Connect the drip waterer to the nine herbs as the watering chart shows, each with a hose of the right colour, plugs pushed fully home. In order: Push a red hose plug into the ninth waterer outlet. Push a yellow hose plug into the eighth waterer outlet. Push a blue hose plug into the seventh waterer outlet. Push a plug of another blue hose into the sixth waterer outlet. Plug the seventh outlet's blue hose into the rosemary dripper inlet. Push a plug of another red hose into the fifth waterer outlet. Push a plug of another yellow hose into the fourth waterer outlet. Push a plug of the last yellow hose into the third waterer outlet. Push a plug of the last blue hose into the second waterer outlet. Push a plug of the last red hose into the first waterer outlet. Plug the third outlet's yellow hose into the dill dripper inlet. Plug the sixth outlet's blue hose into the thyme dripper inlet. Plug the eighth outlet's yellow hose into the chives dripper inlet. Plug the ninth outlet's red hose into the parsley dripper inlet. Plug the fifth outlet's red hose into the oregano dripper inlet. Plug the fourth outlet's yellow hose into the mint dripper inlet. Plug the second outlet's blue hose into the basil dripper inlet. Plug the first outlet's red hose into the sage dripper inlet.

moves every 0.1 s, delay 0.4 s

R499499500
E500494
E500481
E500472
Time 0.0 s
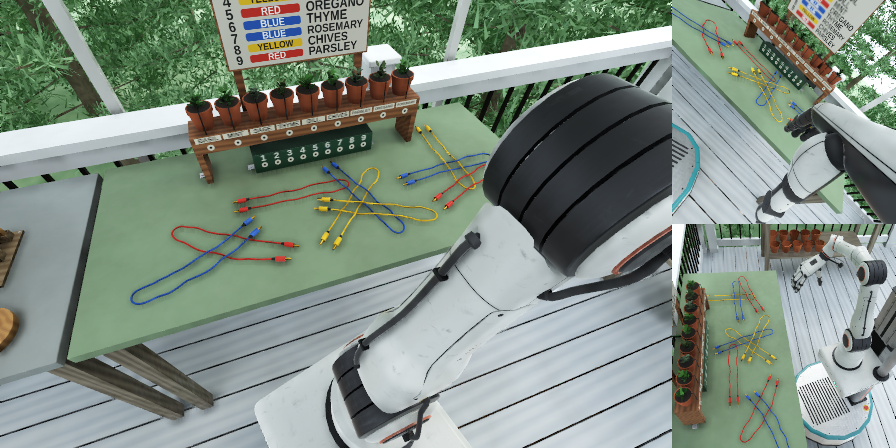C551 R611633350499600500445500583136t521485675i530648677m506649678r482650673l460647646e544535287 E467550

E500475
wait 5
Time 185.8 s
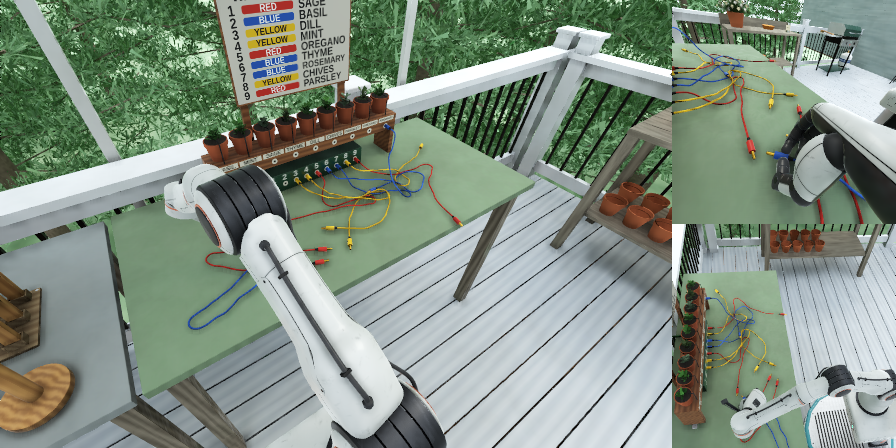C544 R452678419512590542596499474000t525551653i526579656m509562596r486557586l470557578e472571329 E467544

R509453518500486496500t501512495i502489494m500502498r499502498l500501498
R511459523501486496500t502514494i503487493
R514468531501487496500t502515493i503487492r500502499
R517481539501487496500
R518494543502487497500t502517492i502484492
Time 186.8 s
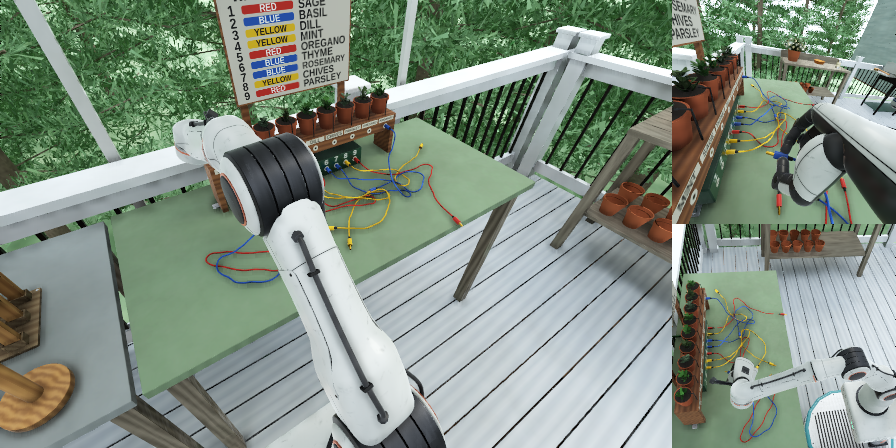C544 R460641441503590544598489514000t525551654i528579655m509564589r486561579l469559572e485557325 E467544

R506547516503486498500
R501545519503488498500
R493541522503490499500
R493527516502494500500
R497511506
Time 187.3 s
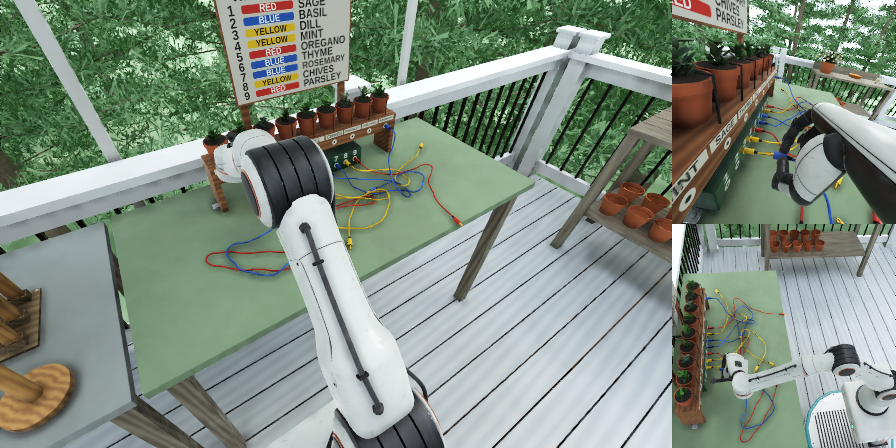C544 R466657459497589546590483540000t525551654i529578656m509564589r486561580l469559572e488562332 E467544

hold
Rt503515492i499487493
Rt502511495i498491496m500500499r499501499
Rt502508496i499494497
Ri501494497
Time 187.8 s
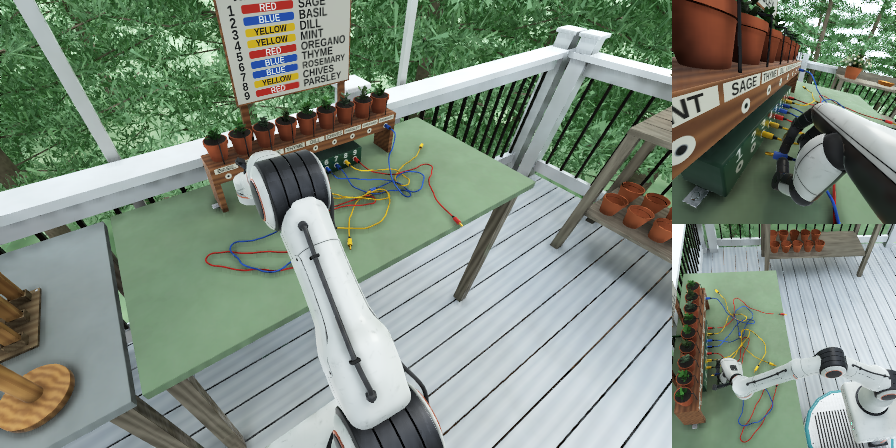C544 R465677469491588547581479554000t525551654i529578656m509564589r486561580l469559572e487572340 E467544

R499499499
hold
hold
hold
hold
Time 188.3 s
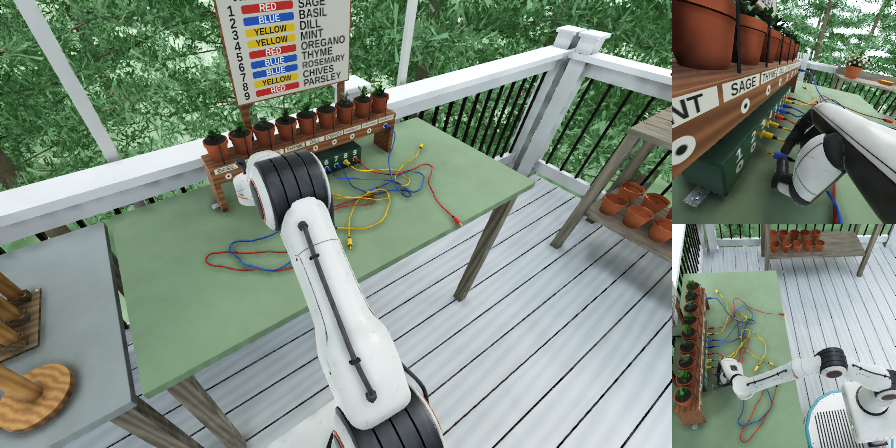C544 R465677468490587548582479554000t526551654i526579657m509564588r485562579l469560572e487571340 E467544

R498499505499502499500
R494499511498504498500
R493500511t501508497m500500501
R494499509t501509496i502491495
R497498506t501511495i502489494
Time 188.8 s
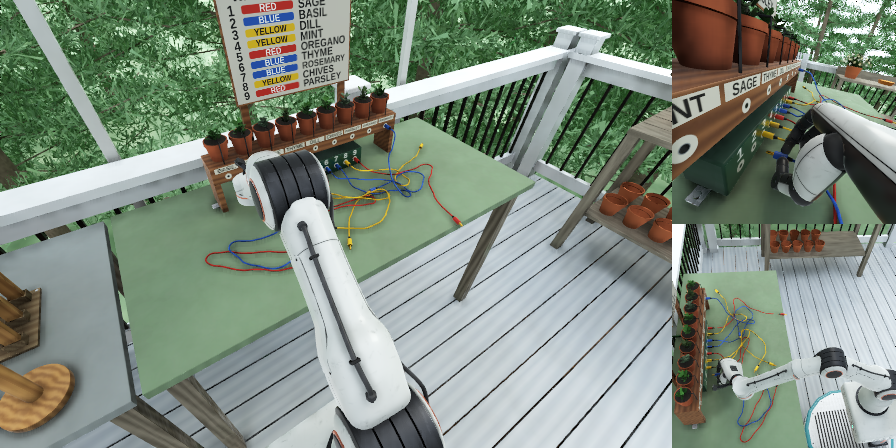C544 R464677468490587548582479554000t526551654i526579657m509564588r485562579l469560572e486572340 E467544

R497499504t501510496i502490495
R498498503t501508497i501493497
R498498503
R499498502
R499499502
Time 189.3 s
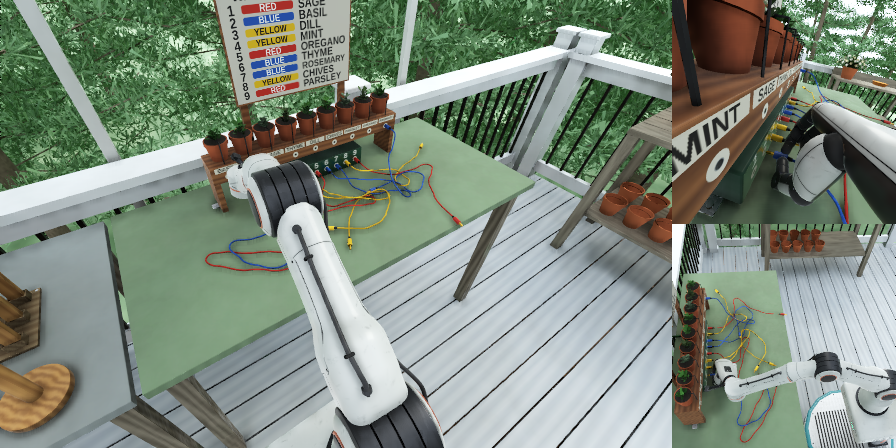C544 R461677474494588546583479551000t526551654i526579657m509564589r485562579l469560572e484578343 E467544

R499498503i502492495
R498498503t501510496i502490495
R498498503t502512495i502488494
R497498503t503513494i503487493
Rt503515493i503485492
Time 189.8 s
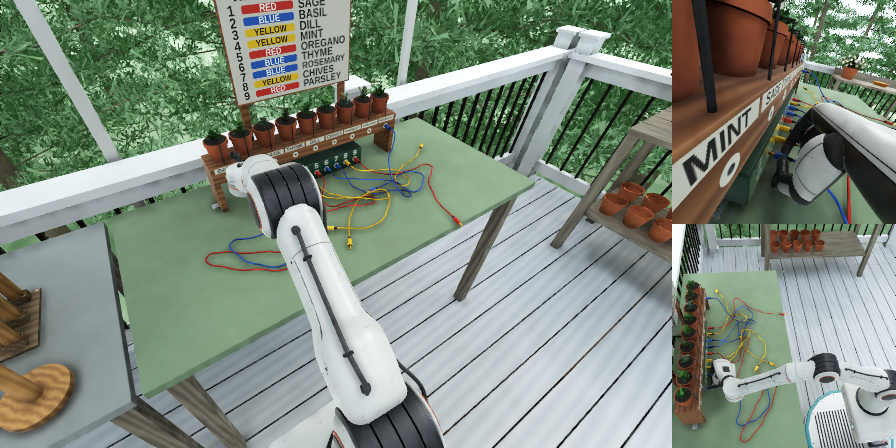C544 R460677475494588546583479551000t525551654i526579657m509564589r485562579l469560572e483580344 E467544

Rt503517492i503484491
R499498501
hold
Ri501483490
Rt502514493i500485492
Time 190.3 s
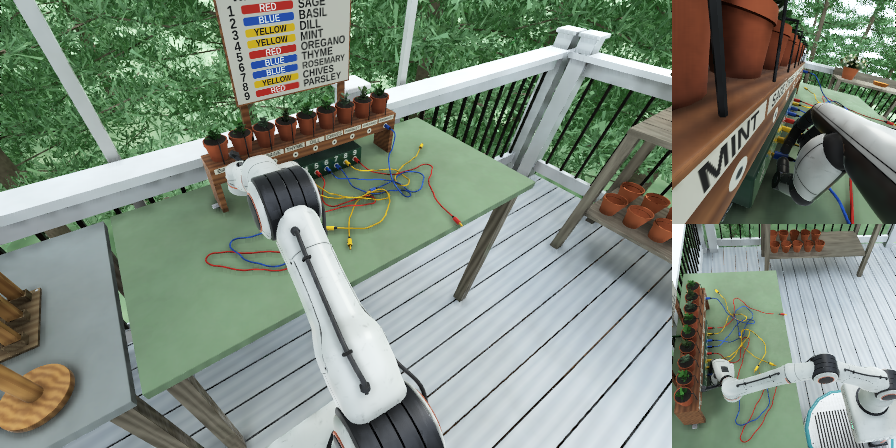C544 R459677476494588546583479551000t525552654i527579657m509564589r485562579l469560572e483581345 E467544

R500499500t502506497i501494497
R501500499t501500500i502500500
Rt501499500i502501500
R500499499t500498500i501502500
R503499496t500498500i501502500
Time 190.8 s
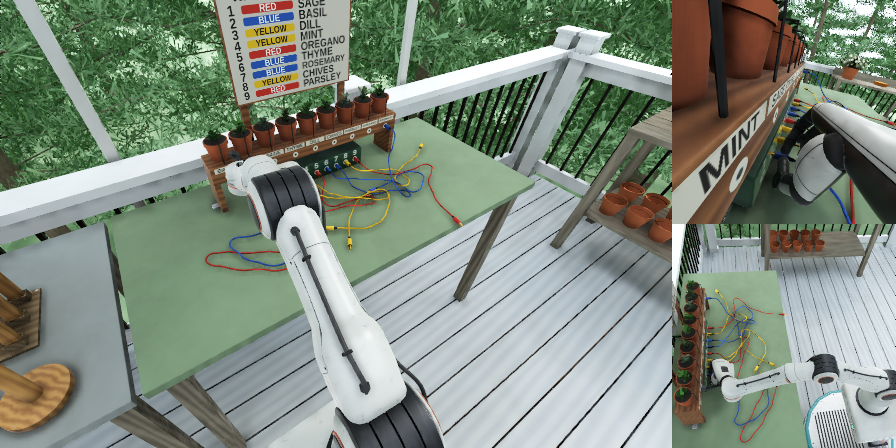C544 R459676477494588547583479551000t524552654i527579656m509564589r485562579l469560572e483581345 E467544

R506499492501498501500t500496500i500504500
R507499490
R507499490501498501500t500498500i499503500m500499503r501499502l500499502
R504499493501498501500t500501500i498502500m500499508r501498506l500498505
Ri498501500m500499508r501495507l501496506
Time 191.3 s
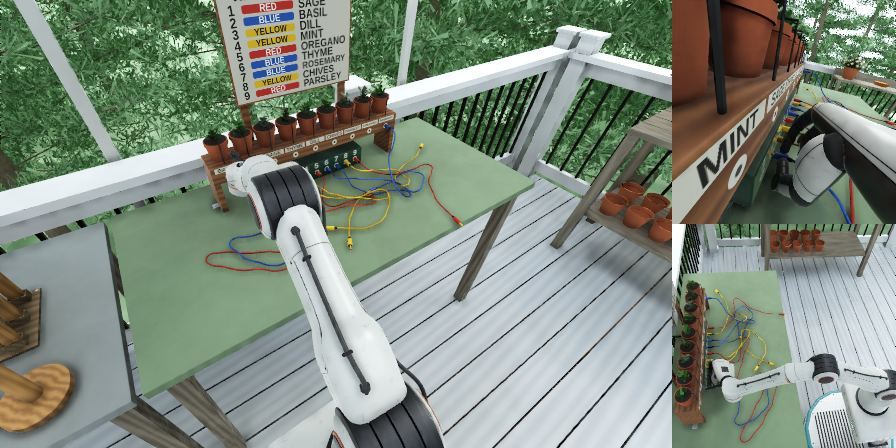C544 R459677476494588547583479552002t525549654i529581657m509564589r485562579l469560572e483581344 E467544

Ri498501499m499500509r500498508l501498507
Rm499499508l501500505
Rt499502500i499498500m500499507r499500507l501500506
R501499499t500505500i500496500
Ri500495500
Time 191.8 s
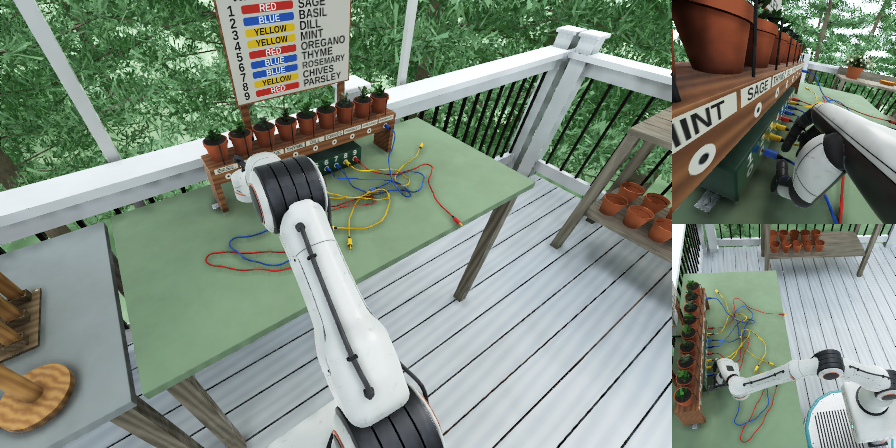C544 R462677472490587548581479554006t525547654i527586657m509563596r486558585l469557577e485575342 E467544

Rt500504500i500495500
Ri500495500
Rt500503500i501495500
Rt500503500i501495500
Rt500504500i501495500
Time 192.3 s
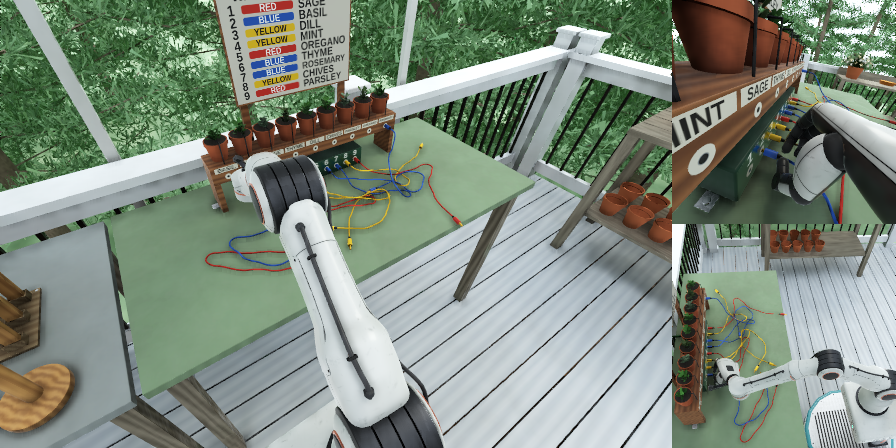C544 R462677472490587548582479554000t525551654i526583656m509561605r486557594l470556585e485575342 E467544

Rt500499500i500495500
R499499501t500503498i500496498m500500499r500500499l500500499
R498499503t501505497i501495497m500500497r500500497l501500497
R496498504t501506498m500500496r500500496l501500496
R493496504m500500496r500501496l501501497
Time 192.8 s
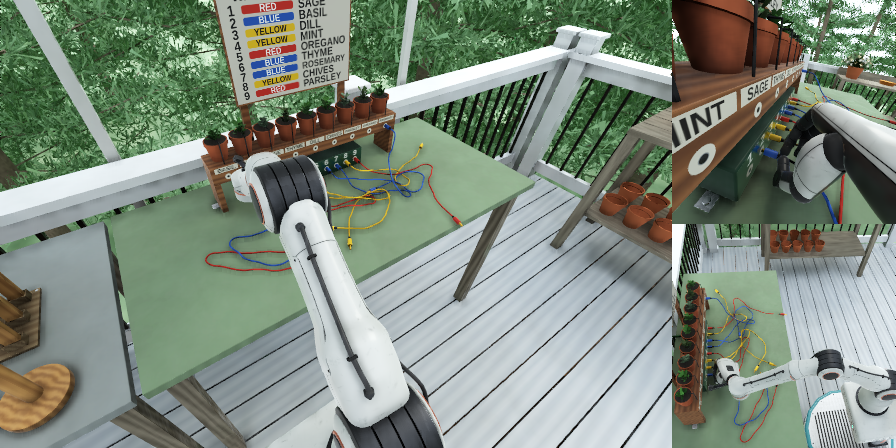C544 R462677472491587548582479554000t524555655i527576657m509561605r486557594l470556585e485575342 E467544

R491495506t502506498m500500496r500501497l500501498
R490495508i501494497m500501496r500501497l500501498
R490495508t502506497r500501497l500500498
R492497507t502507497i502492496m500500497r500501497l500500498
R492498507
